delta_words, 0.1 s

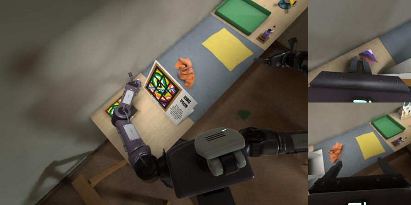R 590 810 536, -23 73 64, 94 -2 35, 110. L -222 1216 579, -13 84 53, 98 3 19, 14. Base. Camera 1251, -5 95 32, 100 5 0

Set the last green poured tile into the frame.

R right 0 tipaway 0 L right 1 down 8 away 1 tipaway 0 B500500500
